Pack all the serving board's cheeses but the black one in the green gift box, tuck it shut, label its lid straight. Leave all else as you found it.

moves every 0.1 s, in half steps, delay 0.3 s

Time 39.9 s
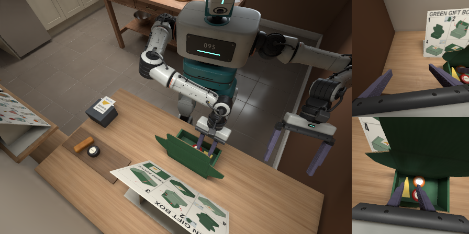C556 R522687327481593469416500554042e467609384 L592653301477576440407500536128e667620383

R390508553507504498500
R389508550506506500503
R387508545506506500500
R386508540506506500500e418500569
R385506533505506498500e424500576
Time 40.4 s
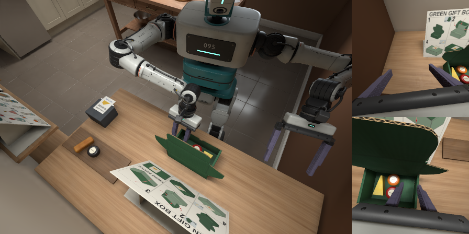C556 R493687342482595473417500556050e439606397 L592653301477576440407500536128e667620383

R383506526505506498503e432502579
R382506517504506500500
R383506509504506500500
R382506500504508500500
R381504493502508501500
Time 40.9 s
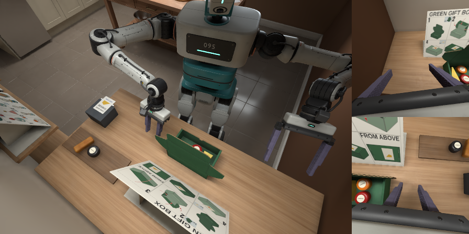C556 R462689351482596478420499560052e419607418 L592653301477576440407500536128e667619383

R381504487500508500500e480506542
R382504483501508498500e487506527
R383504481500508500500e493504519
R383506481500508500500
R384504479500508500500
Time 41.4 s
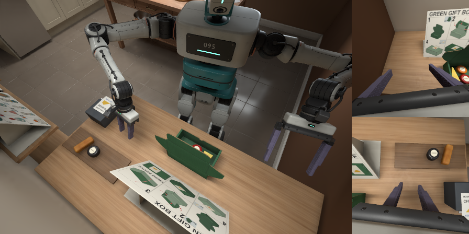C556 R429690351482597482425499566052e412610431 L592653301477576440407500536128e667619383

R384502479500508500500
R384504484500510500500
R386504485498510499500
R401504486497508501500e512510468
R423504490
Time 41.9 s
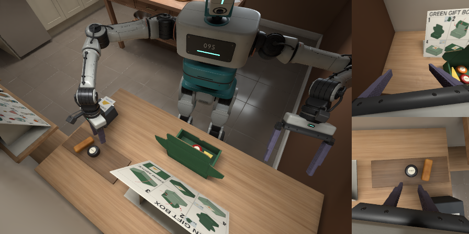C556 R397692346483597484430499571052e412614430 L592653301477576440407500535128e667620383

R457502494499502502500
hold
hold
R501498498
hold
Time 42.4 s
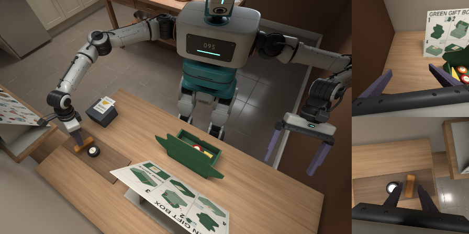C556 R376693344483597484433500575052e415616424 L592653301477576440407500535128e667620383

hold
R502526501
R502550501
R500556500
R500548500
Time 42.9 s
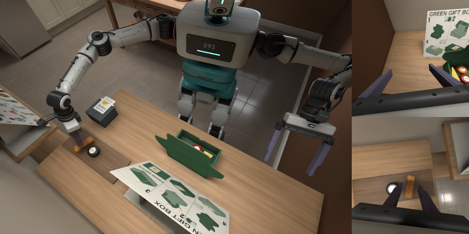C556 R377694344482597484433500575052e415617424 L592653301477576440406500535128e667620383

R502542501
R500534500
R500520500
R500506500
hold
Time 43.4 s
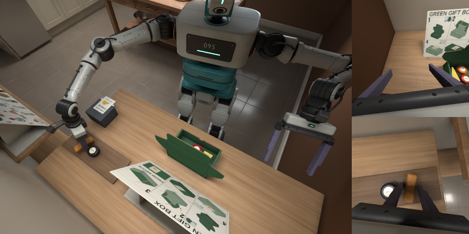C556 R377707344482597484434500575052e416623423 L592653301477576440406500535128e667620383

R500500500500500500479
hold
hold
hold
hold
hold
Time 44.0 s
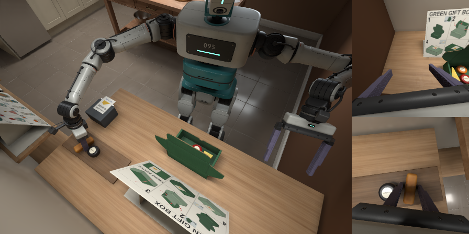C556 R377708344482597484434500575036e416624423 L592653301477576440407500535128e667620383

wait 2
R500474500
R504446500e493466512
R522426500500498500500
R545426500499496502500
R580448492499494504500
R606476485499490504500
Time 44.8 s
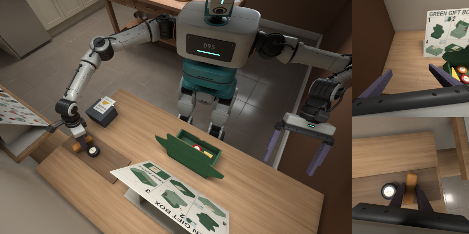C556 R378700344482597484433500575035e414618425 L592653301477576440406500535128e667620383

R619490479499490502500e505482491
R620492481499492502500e510478485
R622490495499494502500
R622492512500494500500
R619490526
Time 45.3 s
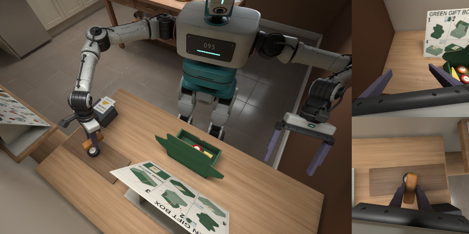C556 R403691340480596481428499570035e414611426 L592653301477576440406500535128e667620383

R615490541501496498500
R612490549501494498500e503484499
R611490551501494498500e508480490
R613492551503496497500
R613492545503494497500
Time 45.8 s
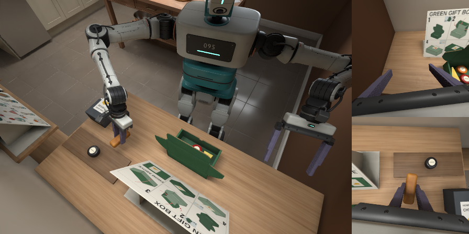C556 R436688346480596479425499566035e415608425 L592653301477576440407500535128e667620383

R619494530503494497500
R621498514503492497500e552490430
R619502490503492497500e567490420
R618502466501492496500e575496420
R613506449501490496500e583508422
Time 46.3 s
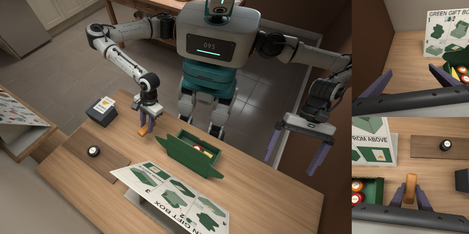C556 R467686356482596479422499562035e423605413 L592653301477576440406500535128e667620383

R604508441501490496500e586510432
R587508441500492496500
R567506446499494497500
R538504467
R511500487498498499500
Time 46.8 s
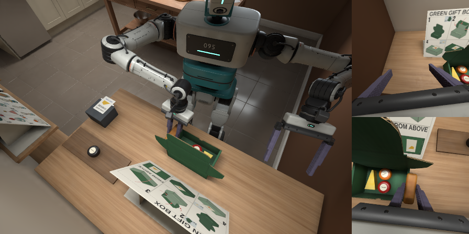C556 R498687345486597481417499555035e445606393 L592653301477577440406500535128e667620383

hold
hold
hold
hold
R496524499
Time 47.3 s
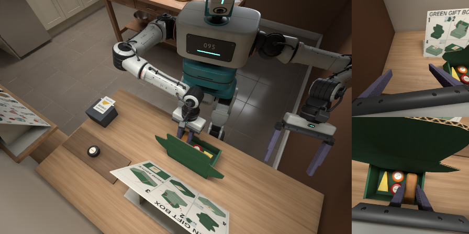C556 R504688339487597480416500554035e450607390 L592653301477576440407500535128e667620383

R495552496
R495566496
R497566497
R498556499
R500544500e506520496
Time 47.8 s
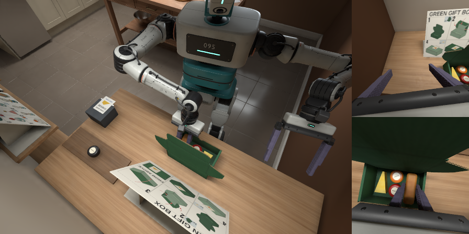C556 R504697338487597480416500554035e450613389 L592653301477576440406500535128e667620383

R500534500e505512498 Le500498500
R500528500500498500510
R500516500500498500509
hold
hold
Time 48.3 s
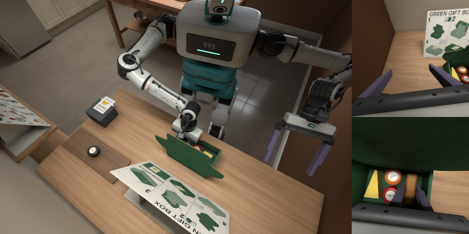C556 R503710338487597480415500553035e452619388 L592654301477576440407500535128e667620383

hold
hold
hold
hold
R500478500
R500454500
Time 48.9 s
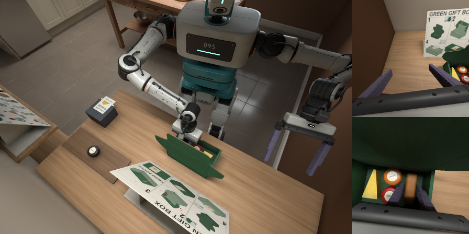C556 R503710338487597479415500553044e452619388 L592653301477576440407500535128e667620383

R501436503
R502424505
R496414511497492501500e482450514
R486414520495478502505e464444527
R467432537490458503500e435452548
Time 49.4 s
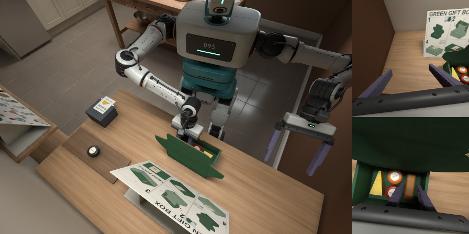C556 R504697338487597479415500553044e450612390 L592653301477576440407500535128e667620383

R454454549486444503506
R454468549486444503500
R464474540490452505500
R481486523494472504500
hold
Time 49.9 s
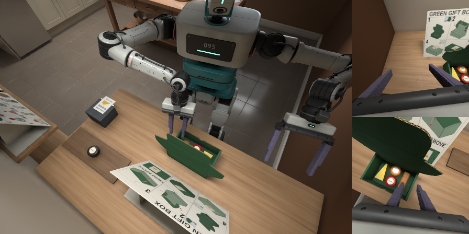C556 R495680349496594465401501516050e432602404 L592653301477576440407500536128e667620383

hold
hold
hold
hold
B496500495
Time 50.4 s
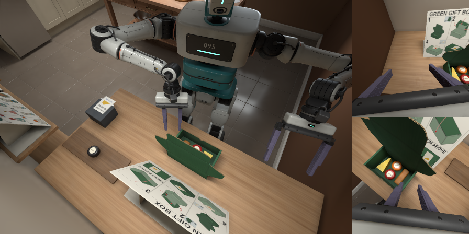C556 R493678351498593462400500504050e427602409 L592653301477576440407500535128e667620383

B486500481
R499498502 L499498502 B474501465
R498496506 B468501458
B472501465
B485500481
R502502494
